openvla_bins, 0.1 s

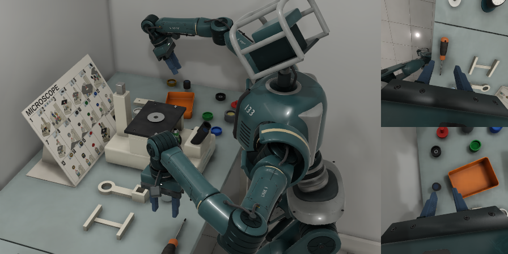R -57 -236 2179, 47 79 39, -25 54 -80, 37. L -67 217 1426, 1 82 57, -92 -22 33, 48. Base. Camera 1161, -1 -82 -56

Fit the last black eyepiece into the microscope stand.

132 131 139 127 129 127 87 128 128 128 128 128 128 112 128 128 128
